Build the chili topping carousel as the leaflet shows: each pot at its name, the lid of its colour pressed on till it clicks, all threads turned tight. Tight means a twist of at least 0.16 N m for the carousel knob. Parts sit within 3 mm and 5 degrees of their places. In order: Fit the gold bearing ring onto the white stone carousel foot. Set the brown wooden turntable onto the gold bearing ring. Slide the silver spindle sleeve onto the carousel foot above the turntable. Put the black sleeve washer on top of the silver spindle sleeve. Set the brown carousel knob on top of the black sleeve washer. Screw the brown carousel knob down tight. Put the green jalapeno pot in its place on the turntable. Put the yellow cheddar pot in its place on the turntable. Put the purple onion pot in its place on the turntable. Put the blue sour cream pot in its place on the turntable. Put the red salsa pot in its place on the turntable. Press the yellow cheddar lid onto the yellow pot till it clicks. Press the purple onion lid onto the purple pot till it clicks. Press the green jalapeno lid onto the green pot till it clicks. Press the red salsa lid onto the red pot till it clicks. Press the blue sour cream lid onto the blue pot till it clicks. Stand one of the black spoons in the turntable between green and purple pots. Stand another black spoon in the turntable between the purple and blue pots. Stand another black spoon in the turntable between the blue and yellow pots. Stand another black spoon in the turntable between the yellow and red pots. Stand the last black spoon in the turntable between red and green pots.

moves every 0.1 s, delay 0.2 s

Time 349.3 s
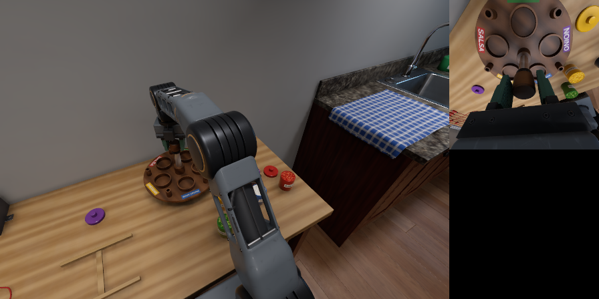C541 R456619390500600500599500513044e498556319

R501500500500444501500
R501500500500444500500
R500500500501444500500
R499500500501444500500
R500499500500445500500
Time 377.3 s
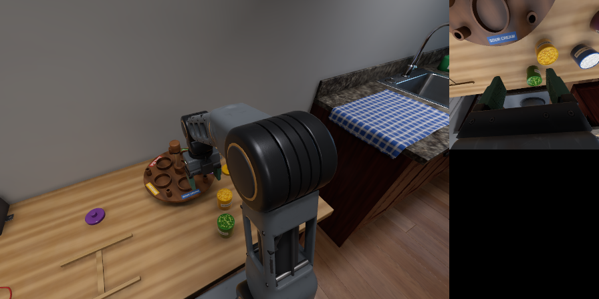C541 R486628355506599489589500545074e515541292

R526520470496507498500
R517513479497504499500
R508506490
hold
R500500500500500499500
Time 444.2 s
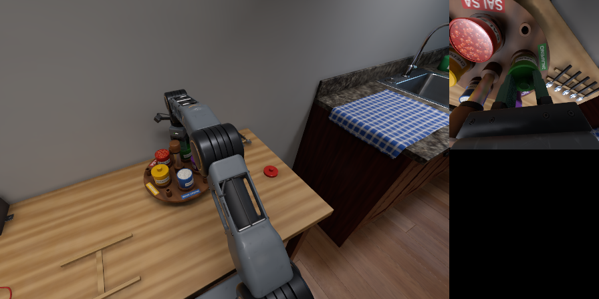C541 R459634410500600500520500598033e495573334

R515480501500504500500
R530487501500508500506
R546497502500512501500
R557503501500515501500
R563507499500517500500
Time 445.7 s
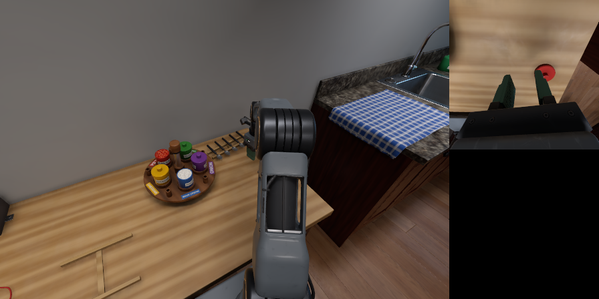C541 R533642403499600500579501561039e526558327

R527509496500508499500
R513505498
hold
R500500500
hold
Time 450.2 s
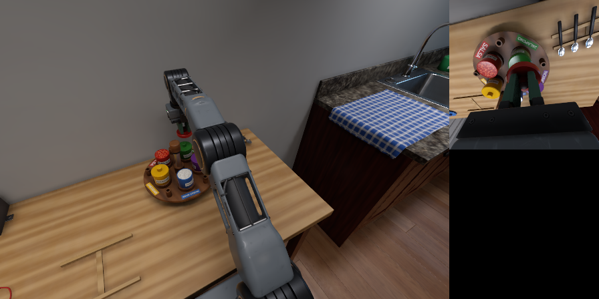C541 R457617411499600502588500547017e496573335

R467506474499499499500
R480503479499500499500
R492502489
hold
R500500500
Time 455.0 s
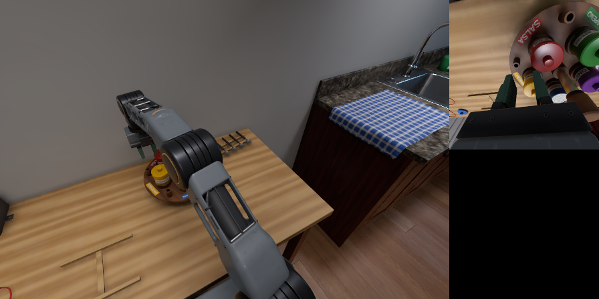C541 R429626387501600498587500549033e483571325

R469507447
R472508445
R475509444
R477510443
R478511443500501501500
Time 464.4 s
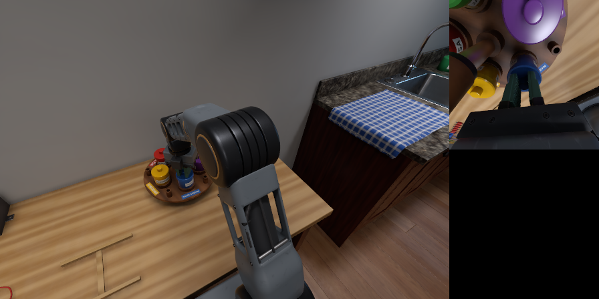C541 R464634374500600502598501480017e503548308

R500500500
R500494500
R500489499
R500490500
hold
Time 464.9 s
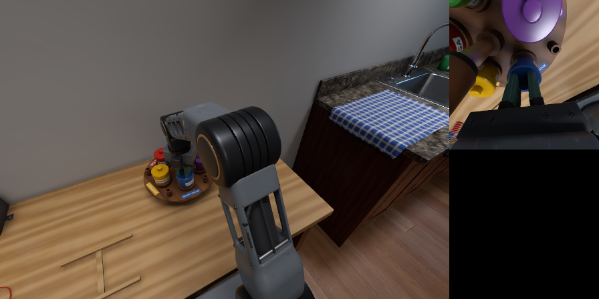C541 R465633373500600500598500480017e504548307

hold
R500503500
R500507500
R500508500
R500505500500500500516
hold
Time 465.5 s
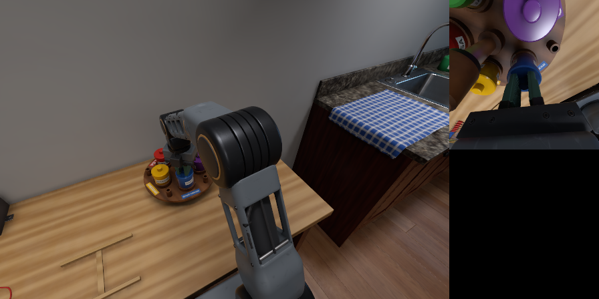C541 R464633373500600500598500480017e504548307

hold
hold
hold
hold
hold
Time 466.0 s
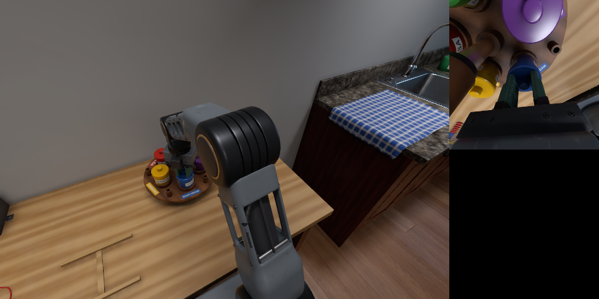C541 R464634373500600500598500480031e504548308

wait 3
R500501500
hold
hold
R500491500
R502482501500499500496
R509476509503495500500
R516476520507490499500
R525480533510485499500
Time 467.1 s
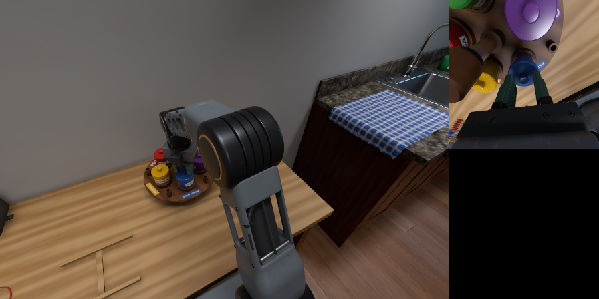C541 R465629374500600501598500482033e504547307

R531485543511483499500
R533491549511483500500
R532498551510483501500
R531507551511482502500
R528517549512481502500
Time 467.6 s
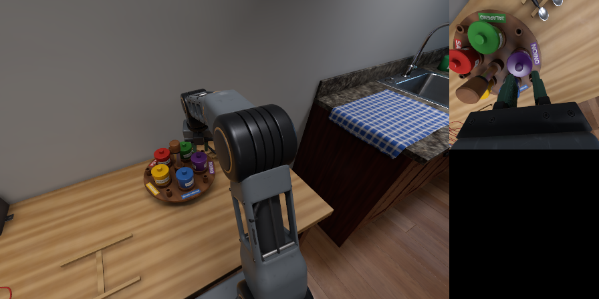C541 R480620394498598519599500510029e509547309

R524529544513480503500
R519538538513479504500
R512544529512481505500
R506545521510484505500
R502536513507488504500
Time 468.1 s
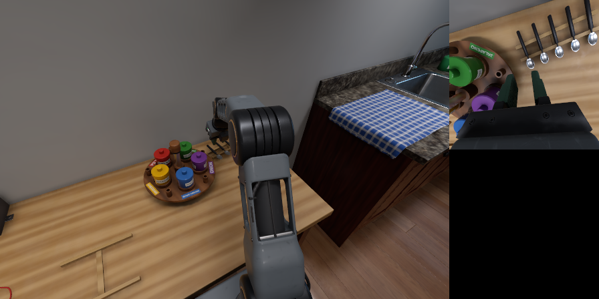C541 R492634418482592535589500546029e514554322

R500525507505492503500
R499513503503496502500
hold
hold
hold
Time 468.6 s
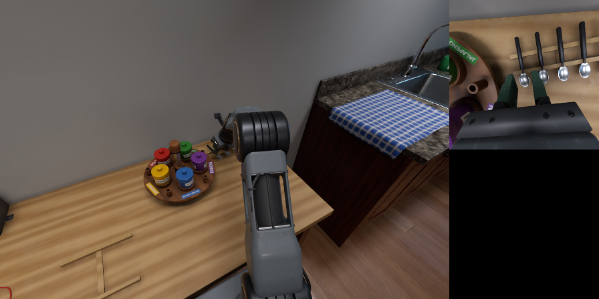C541 R493648423470587540580500560029e516562331

R493505506504499504500
R487510512509499507500
R485516516511499508500
R485518516510499508500
R490519512507499505500
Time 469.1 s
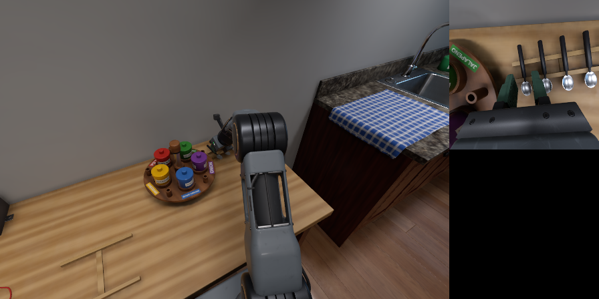C541 R489650426464581547579500561029e516564333

R495517506
R498510502
hold
R499500500
R499499500500500500472
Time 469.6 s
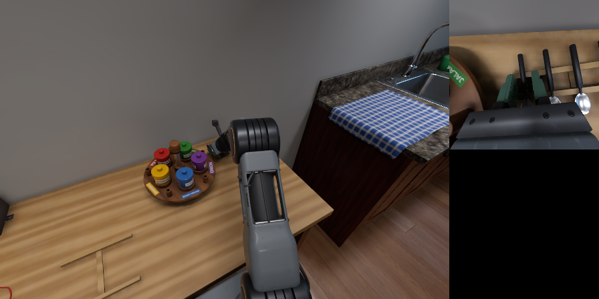C541 R486658431459574552578500562029e515570338

hold
R500500500
hold
hold
hold
hold
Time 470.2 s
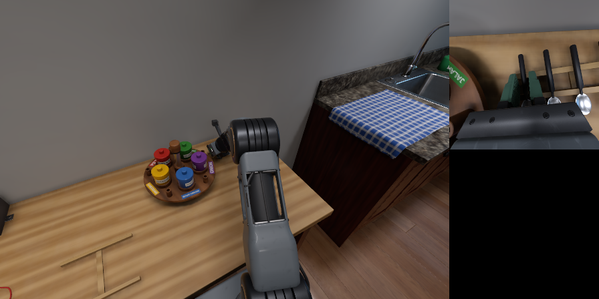C541 R485658431459574553578500562015e515570338

hold
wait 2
R500490500
R500480500499501500500
R502478499497504498500
R504483498494508496500
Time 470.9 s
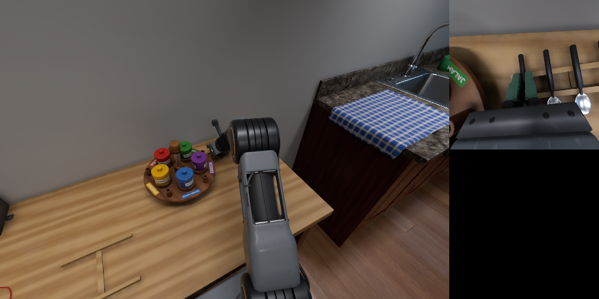C541 R485657431459574552578500562008e515570337

R505485497492509495500
R506484496491510494500
R507485495487514494500
R507485494484518493500
R508485492481521492500
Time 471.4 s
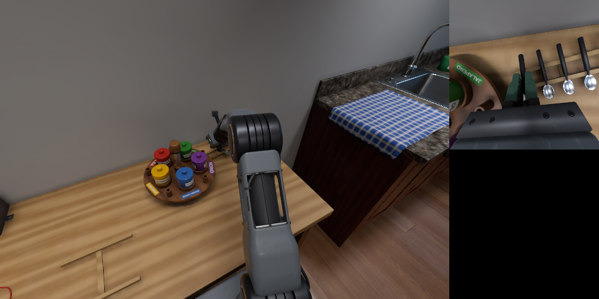C541 R488647429471583548586500551008e514564333

R508484491479524493500
R505484489477526495500
R501484488477527497500
R498486487477527500500
R496487485478527502500
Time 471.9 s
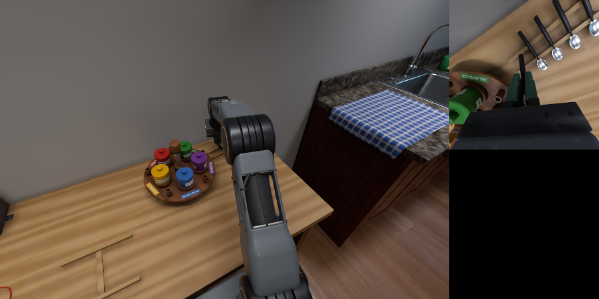C541 R491638425497597522599501513008e510567335

R494489484478527505500
R492490484478527507500
R490491485479527509500
R488490487479527512500
R486490489480526515500
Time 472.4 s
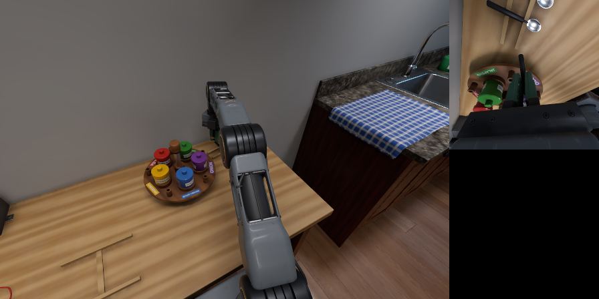C541 R489631417493598484593500462008e510578343

R486492492481525517500
R484493494482524518500
R483495497484522519500
R485498500488518518500
R489500501492513514500
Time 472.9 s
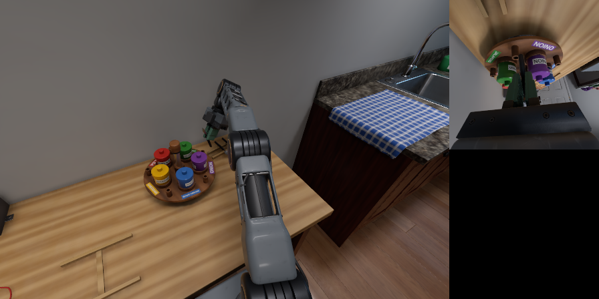C541 R482626412456582463565500424008e514585347

R493501501496507508500
R496501501498503504500
hold
R500500500500500500500
hold
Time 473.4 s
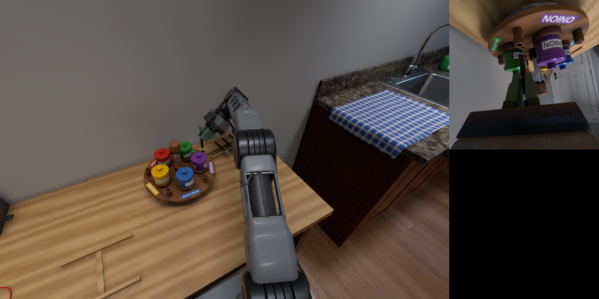C541 R477626412434565464548500412008e517584347

R500500500
R500504499
R500509498501500500500
R500511499
R500510500501500500500
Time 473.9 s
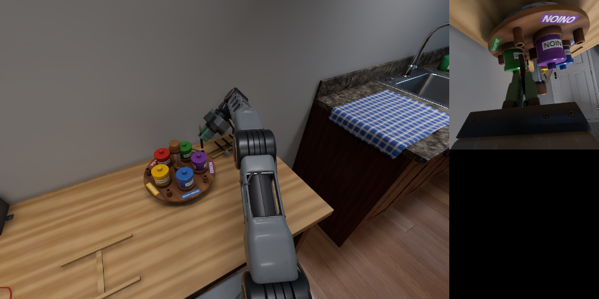C541 R477627412434565464548500412008e517584346

R500510500
R500509500
R500507500
hold
hold
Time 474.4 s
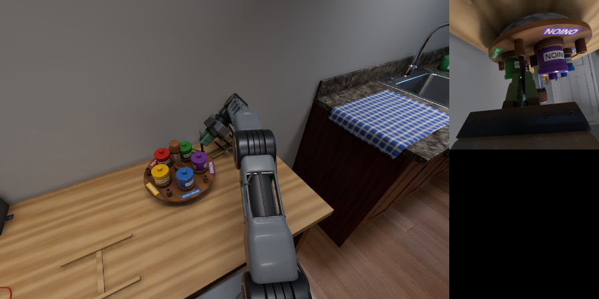C541 R477632411434566464548501412008e517584347

hold
R500506500
R500511500
R499514501
R499512501500500500525
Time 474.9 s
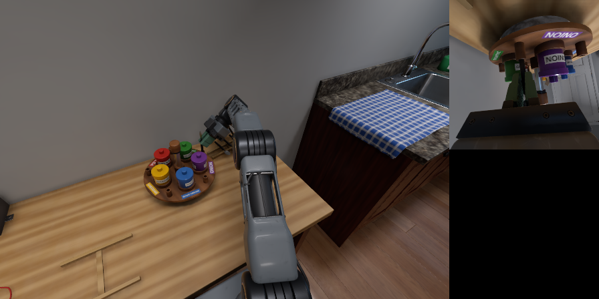C541 R477634412434566464548501412008e517585347

R499508500
hold
hold
R500501500
hold
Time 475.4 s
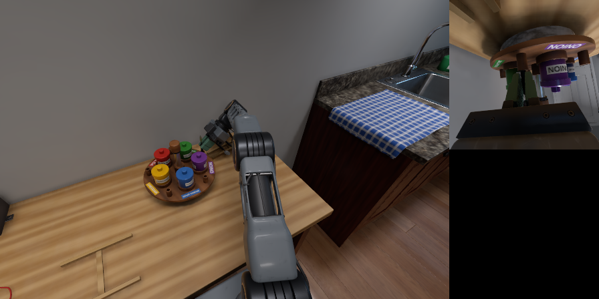C541 R476639412434566464548501412012e517587348

hold
hold
R500499500501500499500
R500498500503500495500
R499497500505500490500
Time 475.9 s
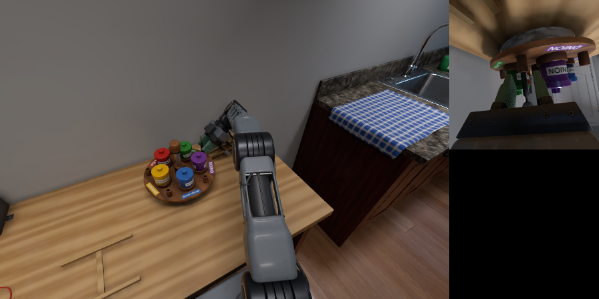C541 R477639412434566464548501412033e517587348

R498496499509500483500
R498494499512500477500
R499491499514500474500
R500491500514500473500
R500491500514500473500
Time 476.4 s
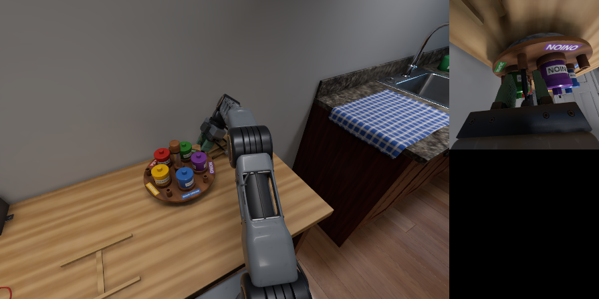C541 R476637411452584474548501412033e513578343

R499491500513500475500
R500492499510500481500
R500495500507500487486
R500497500504500493500
hold
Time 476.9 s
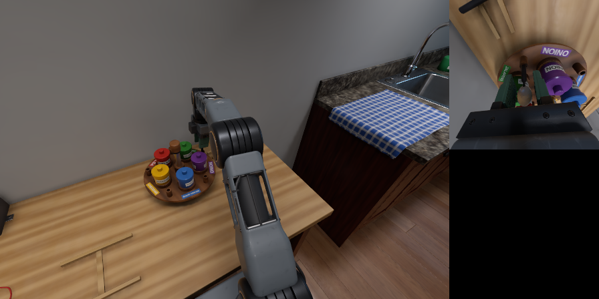C541 R476632411494600497548500412033e505568334

hold
hold
hold
R500501500500498500500
R500501500500489500500
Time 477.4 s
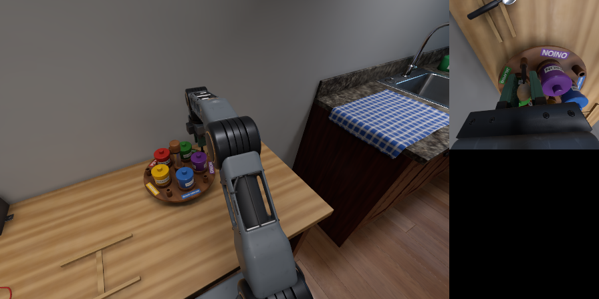C541 R476632411500600500548500412022e503567333

R500501500500480500500
R500501500500480500500
R500501500500485500511
R500501500500492500500
hold
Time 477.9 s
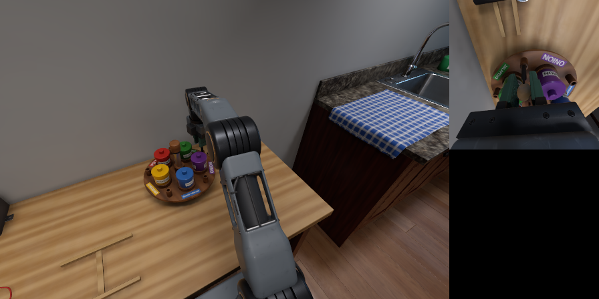C541 R476632411500600500568500427022e503567333

hold
hold
hold
hold
hold
R500489500
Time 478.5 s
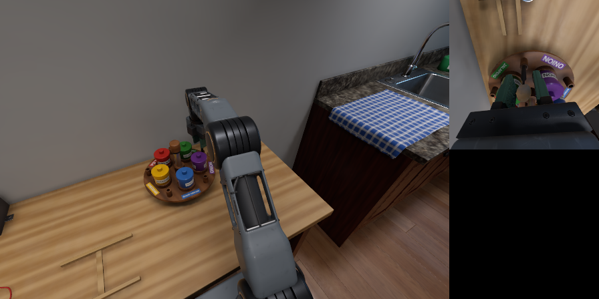C541 R476632411500600500571500430033e503567333

R501477501500499500500
R505468504501495499500
R510466509502488498495
R519475515505479496500
R527488519508471495500
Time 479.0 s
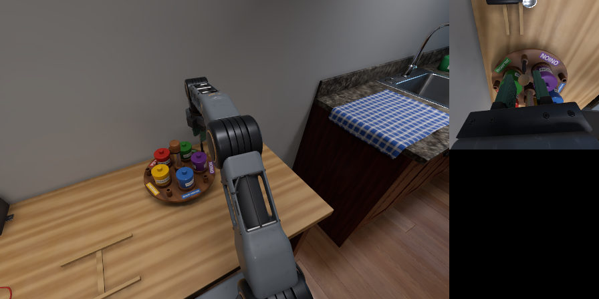C541 R477622412501600502575500434033e504566332

R532503520510467495500
R534515519511467496500
R531523516512466498500
R526527513513466499500
R519532510514467501500
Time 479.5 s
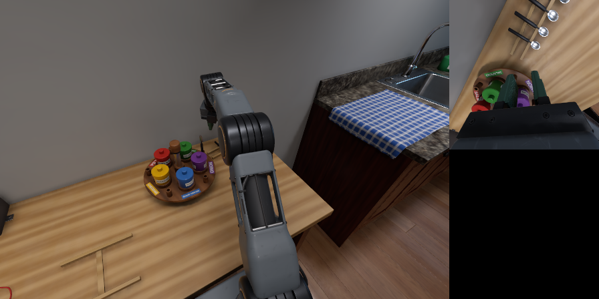C541 R493621422503598519599500484028e509563331

R513537508514467502500
R508539507513469503500
R504539507512472505500
R502532505509478505500
R501522503506485503500
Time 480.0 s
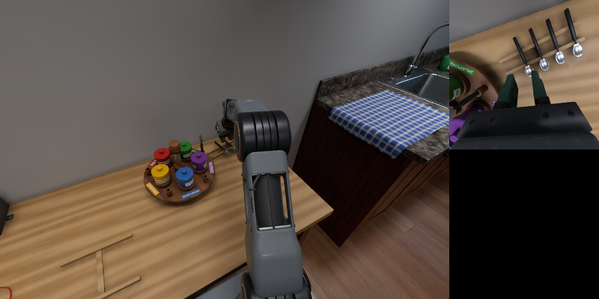C541 R500640428481591538590500544028e517561331

R500511501503492502500
hold
hold
R500500500
R499501501501500500500
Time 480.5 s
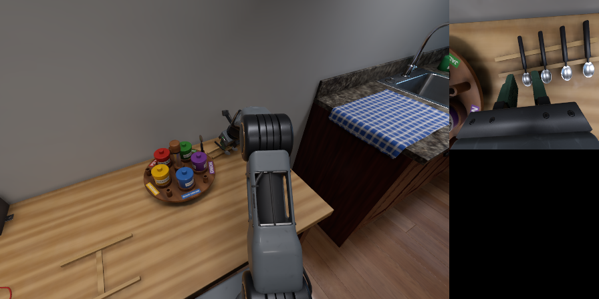C541 R501648429470587540580500560028e520565334

R495505507504500503500
R490510514508499507500
R487515518511499508500
R488517518511499507500
R492518513507499505500
R496517507
